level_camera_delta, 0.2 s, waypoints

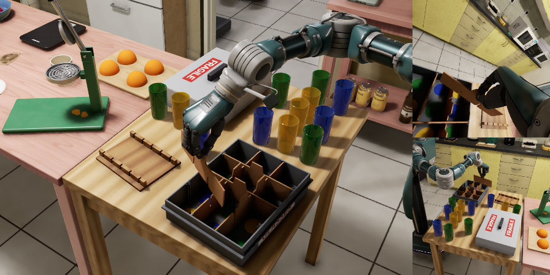R -11 656 751, -11 99 1, -84 -8 -54, 0, tips 15 40 123, 17 52 125, 6 52 124, -10 40 62, -21 38 55. Camera 832, 0 63 77, 100 0 0

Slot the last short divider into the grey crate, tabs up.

R525502476500481500501t505528485i503484493m499488493r500500500l501500499
